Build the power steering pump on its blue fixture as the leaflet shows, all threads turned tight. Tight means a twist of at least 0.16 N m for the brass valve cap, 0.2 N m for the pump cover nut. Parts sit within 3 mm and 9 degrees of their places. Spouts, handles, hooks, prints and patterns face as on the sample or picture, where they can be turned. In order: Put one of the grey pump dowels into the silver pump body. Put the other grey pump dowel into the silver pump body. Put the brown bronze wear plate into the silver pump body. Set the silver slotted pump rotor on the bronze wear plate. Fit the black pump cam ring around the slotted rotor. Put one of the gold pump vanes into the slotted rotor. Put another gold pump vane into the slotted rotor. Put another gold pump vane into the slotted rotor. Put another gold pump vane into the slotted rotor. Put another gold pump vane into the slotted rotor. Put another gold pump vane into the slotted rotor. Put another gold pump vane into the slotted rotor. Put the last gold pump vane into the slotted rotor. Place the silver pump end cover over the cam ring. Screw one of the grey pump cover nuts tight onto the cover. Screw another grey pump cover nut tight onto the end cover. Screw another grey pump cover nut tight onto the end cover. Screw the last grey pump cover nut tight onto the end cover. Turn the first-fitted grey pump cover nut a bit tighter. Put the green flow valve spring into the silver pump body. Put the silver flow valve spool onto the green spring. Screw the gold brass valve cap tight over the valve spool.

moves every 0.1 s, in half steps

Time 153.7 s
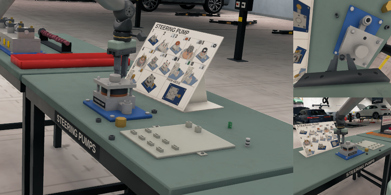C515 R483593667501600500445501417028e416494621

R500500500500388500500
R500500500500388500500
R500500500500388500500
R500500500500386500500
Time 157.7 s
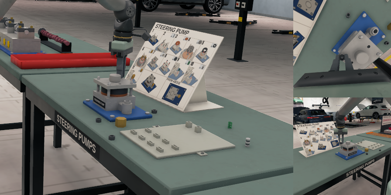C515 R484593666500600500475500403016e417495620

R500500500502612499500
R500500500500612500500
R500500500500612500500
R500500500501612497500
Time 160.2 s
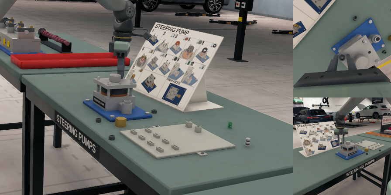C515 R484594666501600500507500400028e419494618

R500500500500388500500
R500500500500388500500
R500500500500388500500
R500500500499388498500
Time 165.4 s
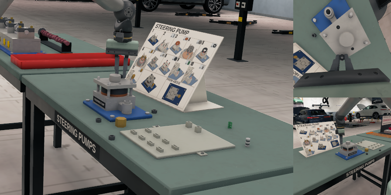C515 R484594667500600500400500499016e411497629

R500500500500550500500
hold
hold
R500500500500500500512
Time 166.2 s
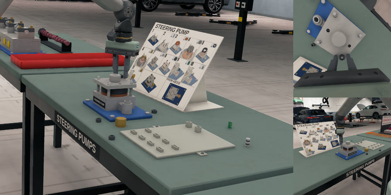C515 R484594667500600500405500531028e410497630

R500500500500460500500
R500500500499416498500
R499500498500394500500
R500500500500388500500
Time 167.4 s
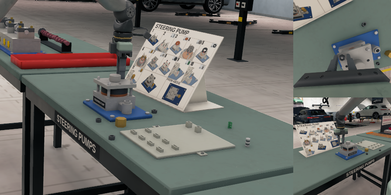C515 R484594666501600501539500408028e420494616

R500500500498388501500
R500500500498388501500
R500500500500386500500
R500500500500386500500
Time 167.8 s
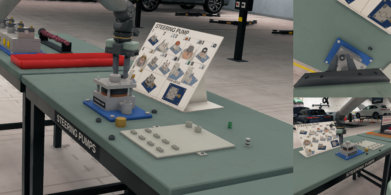C515 R484594667500600500592500460028e425495611

R500500500500388500500
R500500500500388500500
R499500498499388498500
R500500500499388498500
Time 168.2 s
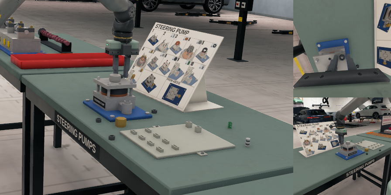C515 R484594666501600500584499554028e429496605

R500500500500388500500
R500500500500388500500
R500500500500388500500
R500500500498390501500
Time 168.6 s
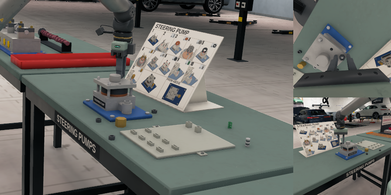C515 R483594666500600501523499597028e434498600

R502500499499426498500
R500502500500472500472
R498500501500496500500
hold
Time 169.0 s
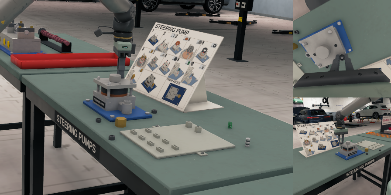C515 R484594666500600500479500598016e436499598

hold
R500500500500504500500
R500500500500538500500
R500500500500580500500
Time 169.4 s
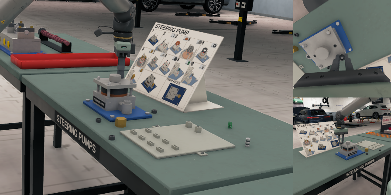C515 R484594666500600500491500600016e435498599

R500500500500602500500
R500500500500608500500
R500500500502608499500
R500500500502608499500
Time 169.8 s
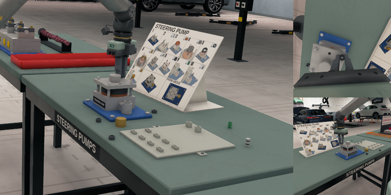C515 R484594666501600500566500575016e430496604

R500500500502608499500
R500500500502608499500
R500500500502608499500
R500500500502608499500
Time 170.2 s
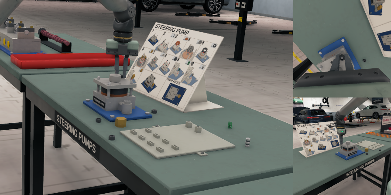C515 R484594666500600500600500500016e426495609

R500500500502606499500
R500500500502606499500
R500500500502608499500
R500500500502608499500
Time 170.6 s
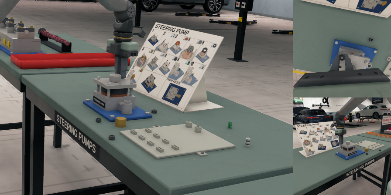C515 R483594666500600500568500427016e422495614

R500500500502608499500
R500500500502608499500
R500500500502608499500
R500500500502608499500
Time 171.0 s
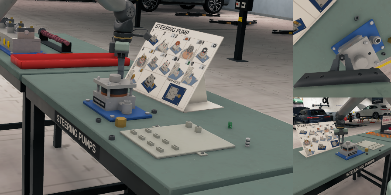C515 R483594666500600500491500400016e418495619

R500500500502608499500
R500500500502608499500
R500500500501606497500
R500500500501608497500
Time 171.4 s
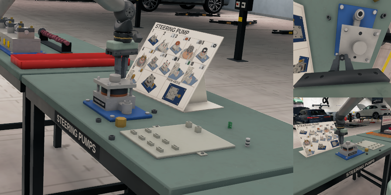C515 R483594666500600500420500440016e414495624

R500500500502608499500
R500500500502604499500
R500500500500570500500
R500500500500526500500
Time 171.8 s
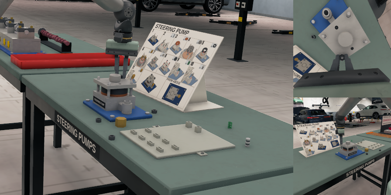C515 R484594666500600500400500507016e411497629

hold
hold
R500500500499500498512
hold
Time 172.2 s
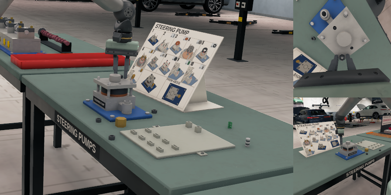C515 R483594667501600500400501509028e411497629

hold
hold
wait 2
R500476494
R501452483501498502500
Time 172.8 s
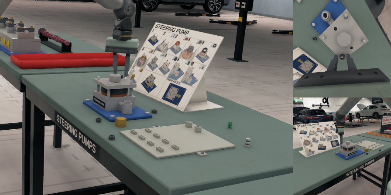C515 R483590665501600500400501509028e410496628

R499450454501486502500
R501464426500472500500
R499486410500456500500
R501506401500442500500
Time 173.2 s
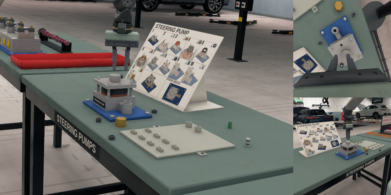C515 R484585649500600500402500482028e408489618

R502518398498438501500
R499520397498438501503
R500522399500438500500
R500522399500436500500
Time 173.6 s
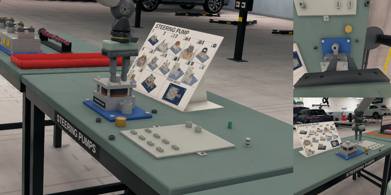C515 R484589625500600500421500438031e409484606

R499522397500436500500
R500522399500438500500
R500522399498438501500
R502522398498436501500
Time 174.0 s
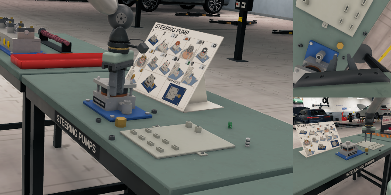C515 R484594603500600500459500409031e411482596

R500522399500436500500
R500522399500438500500
R499530403498438501500
R501542409498438501500
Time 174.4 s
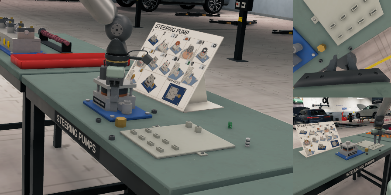C515 R484601581500600500507500400031e415482586

R500552437500446500500
R499554465500456500500
R499534485500474500500
R501510496
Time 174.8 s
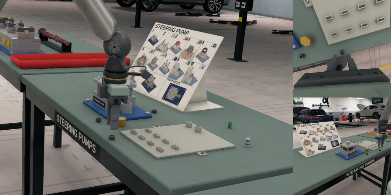C515 R484610573500600500533501406031e422486581

hold
hold
R500518500500498500500
R500536500499496498500
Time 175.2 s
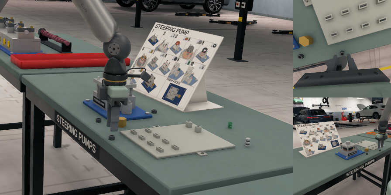C515 R485611573500600500534500406031e423486581

R500542500498494501500
R500536500500494500500
R502522499
hold
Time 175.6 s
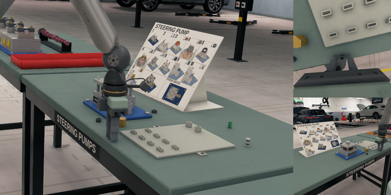C515 R485619573500600500537500407031e428490581

hold
R501500502500500500469
hold
R500500500
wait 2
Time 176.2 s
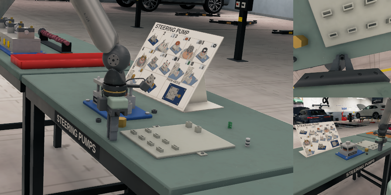C515 R485619573500600500537500407016e428490581

hold
R498476507
R497450518498496501500
R494440540498476501500
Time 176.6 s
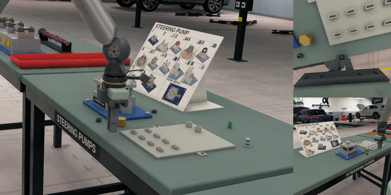C515 R484612576500600500541500409016e424487582

R492442564500454500500
R489452580500438500500
R489462588501430502500
R490468590501428502500
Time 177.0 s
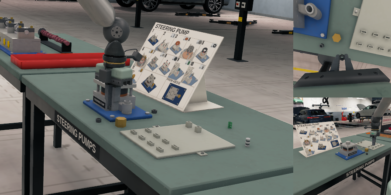C515 R482602592500600500574500433016e416483584

R488470590500426500500
R488470590500426500500
R491470592500426500500
R488470590503426501500
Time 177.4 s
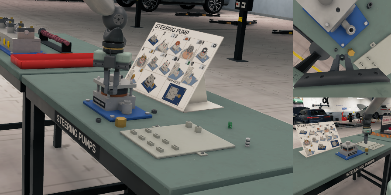C515 R479595615500600499600500492016e412481588

R488470590503428501500
R489472588500428500500
R490474583500432500500
R492490564500452500500
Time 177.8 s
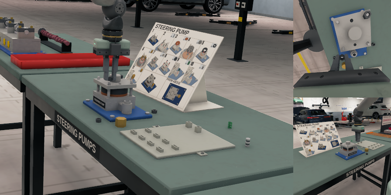C515 R477589632500600500592500539016e412482591

R494506540500474500500
R498510520502488499500
R500504506
R500500500
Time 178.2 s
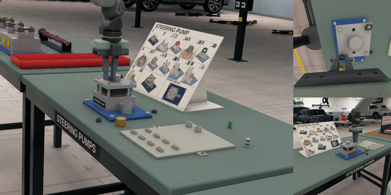C515 R476590638500600500586500551016e414483592

hold
hold
R500504500
R500508500
R500508500
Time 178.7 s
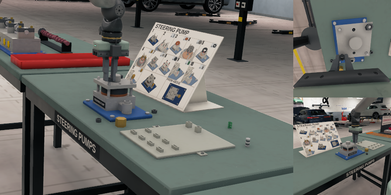C515 R476591638500600500586500551016e414483593

R500508500
R500510500
R500510500
hold
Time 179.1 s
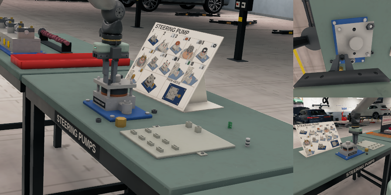C515 R476593637500600500586500551016e415483593

R500504500
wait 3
R500504500500508500500
R500504500500546500500
R500504500500588500500
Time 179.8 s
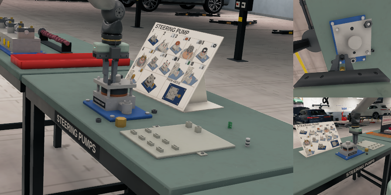C515 R476593637500600500593500537016e415483594

R500504500500606500500
R500504500500608500500
R500504500500610500500
R500504500501610502500
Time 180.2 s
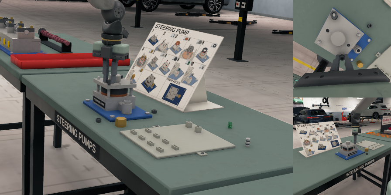C515 R476593637500600500590500457016e412483598

R500504500501610502500
R500504500500610500500
R500504500500610500500
R500504500500608500500
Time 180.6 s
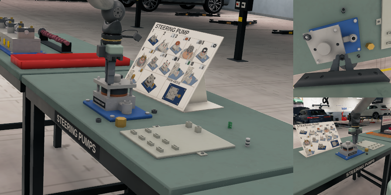C515 R476593637500600500528500404016e410483602

R500504500500610500500
R500504500500610500500
R500504500500610500500
R500504500500610500500
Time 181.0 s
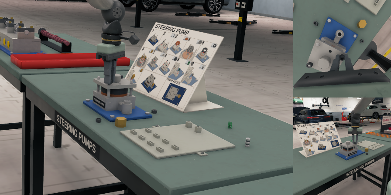C515 R476593637500600500448500415016e408484606

R500504500500610500500
R500504500500610500500
R500504500500610500500
R500504500500610500500
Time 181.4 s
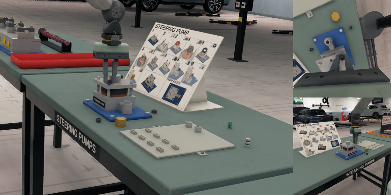C515 R476593637500600500402500482016e406484610

R500504500500610500500
R500504500500602500500
R500504500500562500500
R500504500500522500500
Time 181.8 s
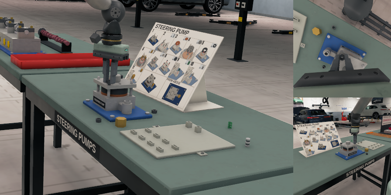C515 R476593637500600500412500548016e403485614

hold
hold
R500500500
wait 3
R500500500500500500512
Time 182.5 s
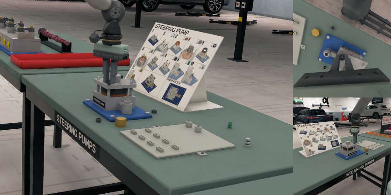C515 R476593637500600500413500550016e403485615

hold
R500500500500496500500
R500502500500460500500
R500504500500416500500
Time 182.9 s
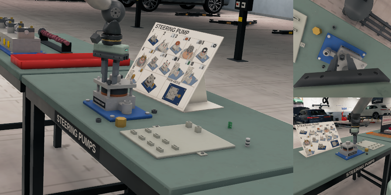C515 R476593637500600500411500545028e404485614

R500502500500394500500
R500500500500388500500
R500500500500388500500
R500500500501388502500
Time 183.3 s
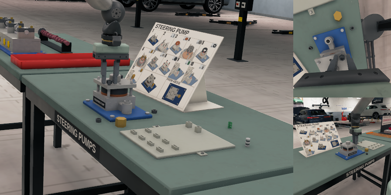C515 R476593637500600500410500456028e406484609

R500500500501388502500
R500500500500386500500
R500500500502386499500
R500500500500388500500
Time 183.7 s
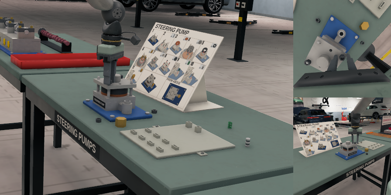C515 R476593638500600500477500403028e409483604

R499500498500388500500
R500500500500388500500
R500500500500388500500
R500500500500388500500
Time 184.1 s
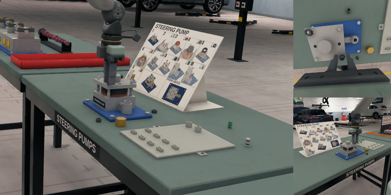C515 R476593637500600500559500419028e411483600

R500500500500386500500
R500500500500388500500
R500502500500388500500
R500500500500388500500
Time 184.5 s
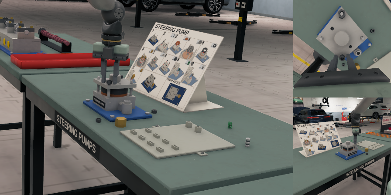C515 R476593637500600500598500483028e414483596

R500500500500388500500
R500500500500388500500
R500500500500386500500
R500500500500386500500
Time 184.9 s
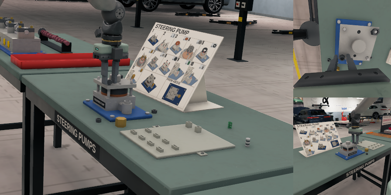C515 R476593638500600500569500572028e417484591

R500500500500388500500
R500500500500392500500
R500500500500426500500
R500500500500472500472
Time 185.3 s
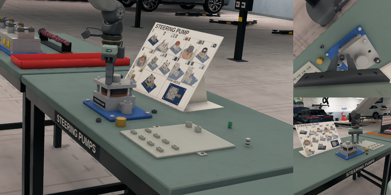C515 R476593637500600500502500600028e419485587

hold
hold
hold
R500500500500504500500
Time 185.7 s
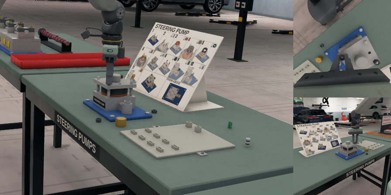C515 R476593637500600500499500600016e420485587

R500500500500540500500
R500500500500586500500
R500500500500608500500
R500500500500610500500
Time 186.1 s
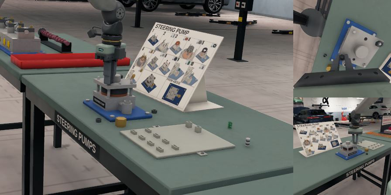C515 R476593637500600500560500580016e418484590

R500500500500612500500
R500500500500614500500
R500500500500614500500
R500500500500612500500
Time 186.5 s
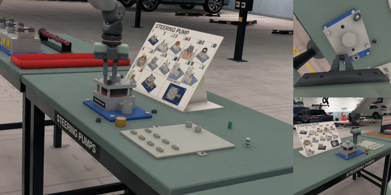C515 R476593637500600500600500505016e415484595

R500500500500612500500
R500500500500612500500
R500500500500612500500
R500500500500612500500
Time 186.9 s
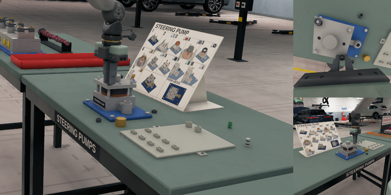C515 R476593637500600500576500435016e412483599

R500500500500612500500
R500500500500614500500
R500500500500614500500
R500500500500612500500
